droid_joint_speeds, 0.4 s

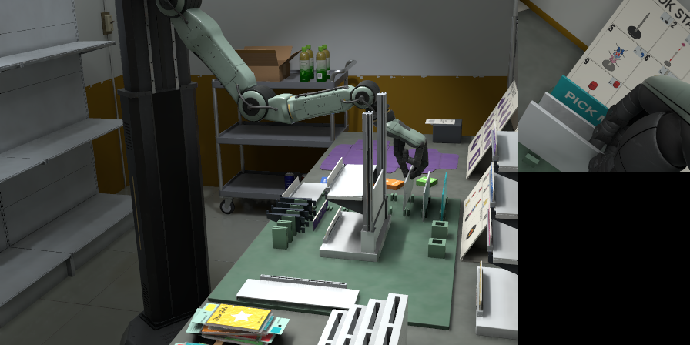R joints -30 33 70 4 -66 -7, 686 382 123, 1 0 -100, 81 59 1, 0, tips 20 48 149, 31 66 150, 8 66 150, -13 49 73. Torso joints 717. Base. Camera 1916 -996 705, -79 54 -30, 58 81 -5

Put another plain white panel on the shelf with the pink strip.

[0.10, 0.12, 0.41, 0.05, -0.53, -0.05, 1.00, 0.000, 0.000, 0.000, 0.000, 0.000, 0.000, 0.000, 0.000, 0.000, 0.000, 0.003, -0.009, 0.000, 0.000, 0.000, 0.000]
